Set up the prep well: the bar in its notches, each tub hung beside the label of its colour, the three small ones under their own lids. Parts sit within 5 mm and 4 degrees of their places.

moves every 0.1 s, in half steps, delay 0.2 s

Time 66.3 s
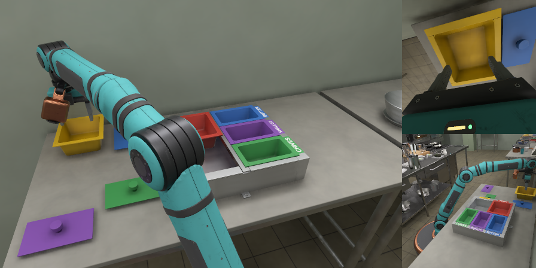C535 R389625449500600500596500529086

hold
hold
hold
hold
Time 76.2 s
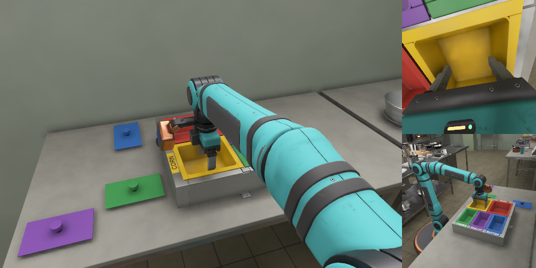C535 R503634403500600500529500404086

R501484498
R501466498
R501436498
R497414497
R480402492
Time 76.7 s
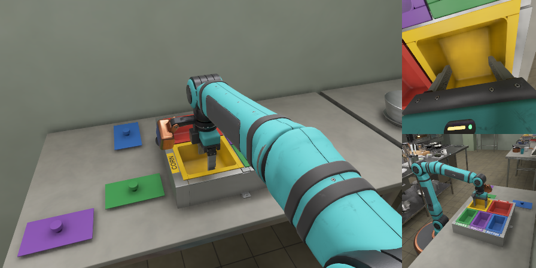C535 R503632403500600500529500404086

R457408485500500500460
R420432475
R391458467
R367482461
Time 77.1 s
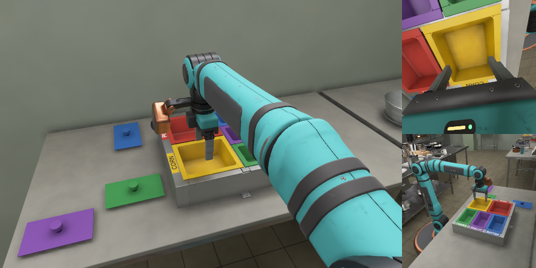C535 R500617402500600500529500404077

R356496458
R351504454
R351512454
R362528457
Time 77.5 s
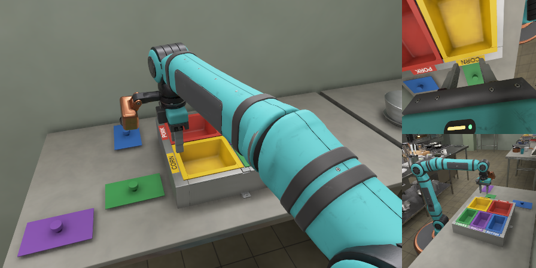C535 R479612396501600500529500404046

R382548463
R416572474
R449584482
R478578491
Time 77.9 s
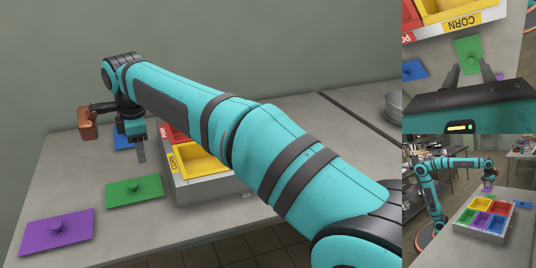C535 R456616389501600500529500404046

R493564496
R499546497
R501530498
R501518498
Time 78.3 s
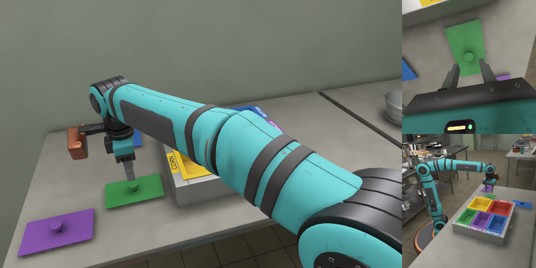C535 R449630387501600500529500404046

R502510499
hold
hold
hold
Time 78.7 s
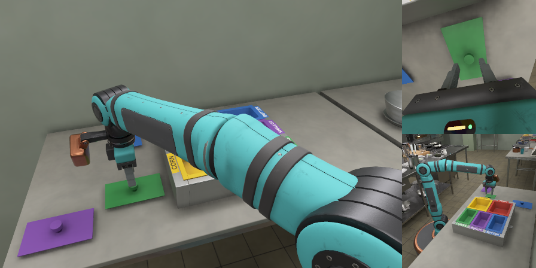C535 R449634387501600500529500404046

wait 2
R501512498
R501526498
R501538498
R501542498
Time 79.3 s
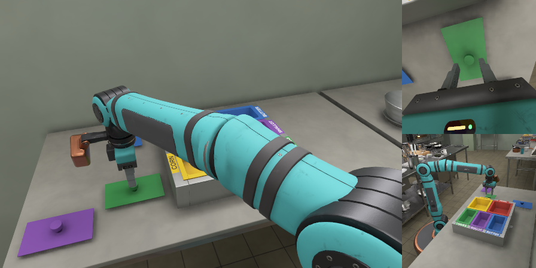C535 R449635387500600500529500404046

R502534499
R502526499
R502516499
R501510498
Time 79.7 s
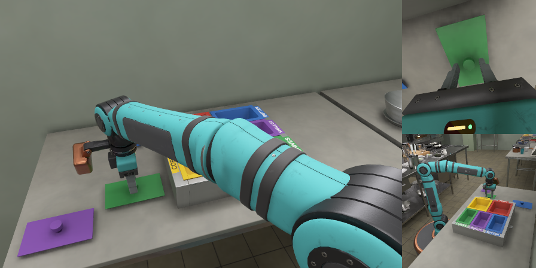C535 R449642387501600500529500404046

hold
hold
hold
R502498499501500502460
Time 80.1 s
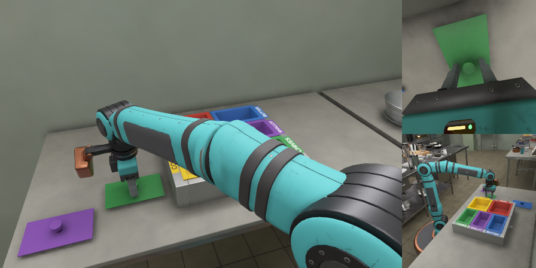C535 R449644387500600500529500404046

R502498499502500501460
R502498499500500500460
R502498499500500500490
R501498498500500500490
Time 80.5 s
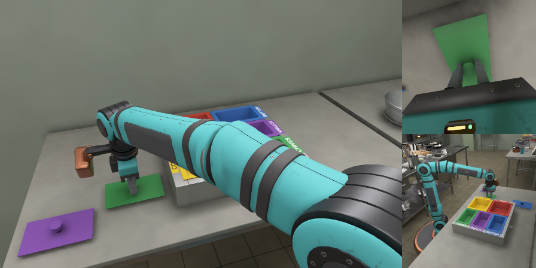C535 R449644387500600500529500404026

R501498498500500500490
hold
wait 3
R502482499
R502464499
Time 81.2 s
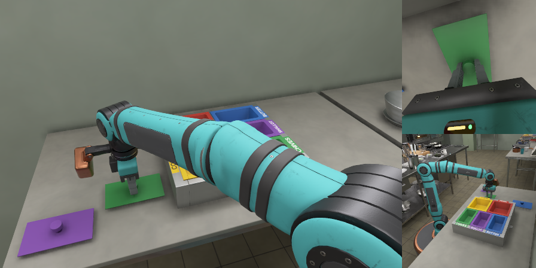C535 R449644387500600500529500404026

R502432499
R502402499
R504374499
R508360500
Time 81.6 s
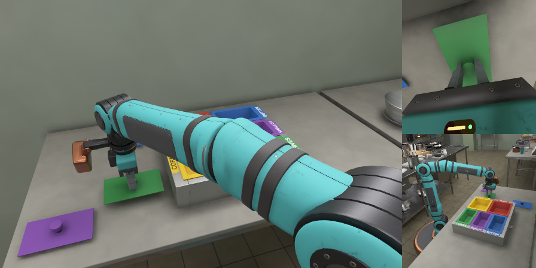C535 R449638387500600500529500404026

R528368504
R555388511
R593422518
R624452525
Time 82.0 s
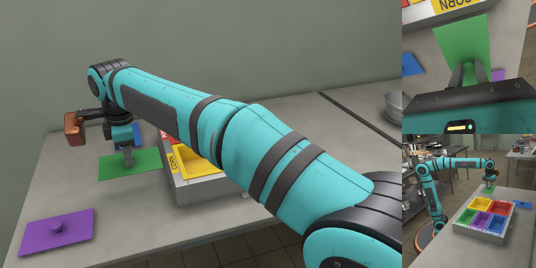C535 R451616388500600500529500404026

R646478530
R655492532
R660498531
R660498531
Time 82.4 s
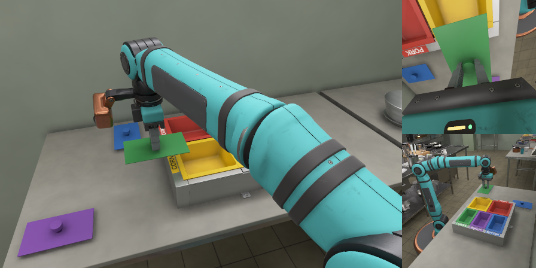C535 R472608392499600500529500404026

R660500531
R659500533
R659500533
R661500534
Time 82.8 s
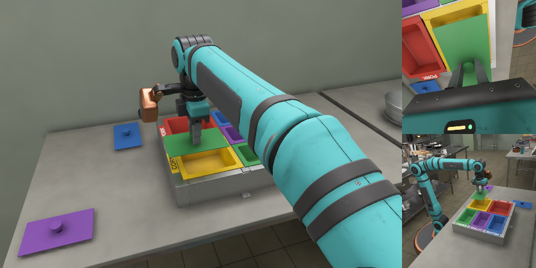C535 R498608398499600500529500404026

R662500532
R659502533
R646508529
R628516526
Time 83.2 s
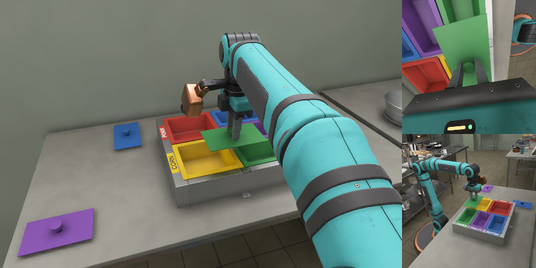C535 R521608403499600500529500404026

R593526517
R560534510
R530534505
R512528502
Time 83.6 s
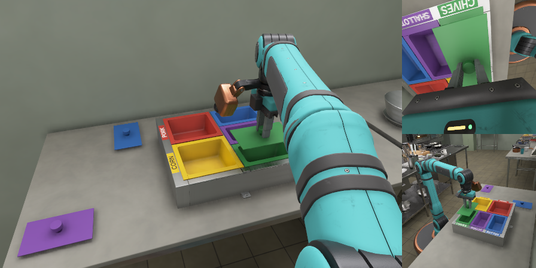C535 R545611408499600500529500404026

R502518499
R501510498
hold
hold
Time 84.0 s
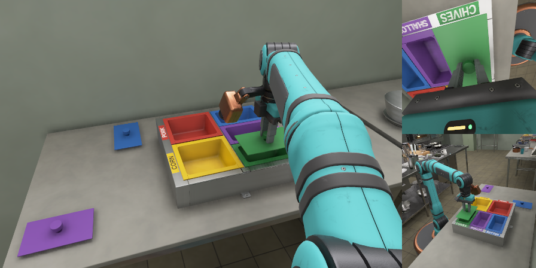C535 R547615408500600500529500404026

hold
hold
R499510498
R499522498
R499532498
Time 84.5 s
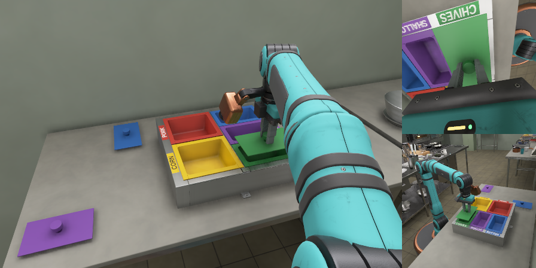C535 R547616408500600500529500404026

R499532498
R500526500
R501520498
R501514498
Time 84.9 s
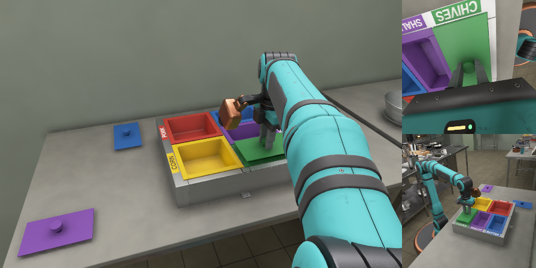C535 R547621408500600500529500404026

R499508498
hold
hold
hold
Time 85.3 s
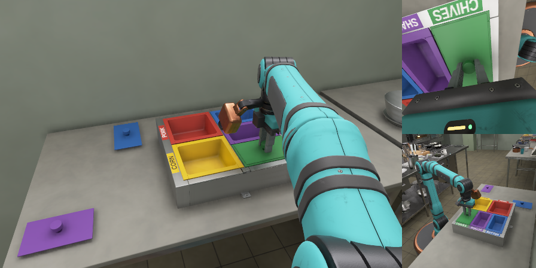C535 R547624409500600500529500404026

R501500498500500500520
hold
R501500498
hold
hold
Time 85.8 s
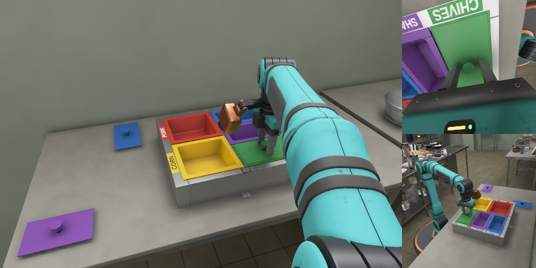C535 R547624409500600500529500404046

hold
R499484498
R495468496
R480446490
R460432481
R426440467
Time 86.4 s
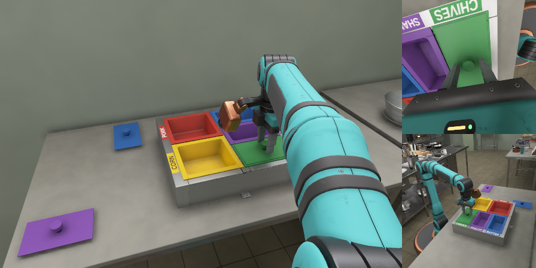C535 R547621408500600500529500404046

R396456456
R372478446
R359490440
R355498441
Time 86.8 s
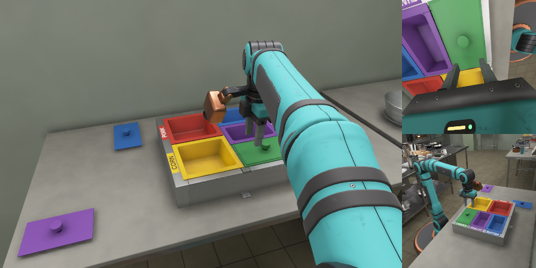C535 R534612403500600500529500404046

R354500438
R354502438
R354502438
R354502438
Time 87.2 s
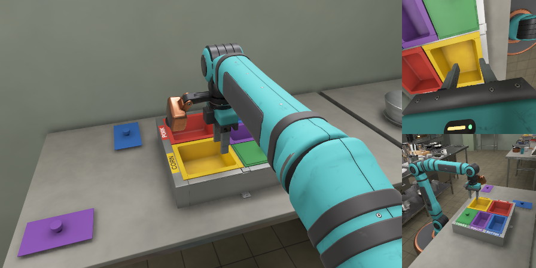C535 R509612394501600500529500404046

R353502440
R351502439
R351502439
R352502437
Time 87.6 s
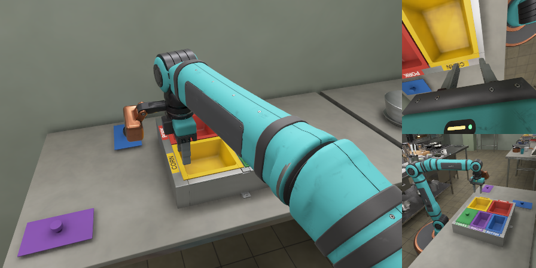C535 R485612384501600500529500404046

R354502438
R354502438
R353502440
R351502439
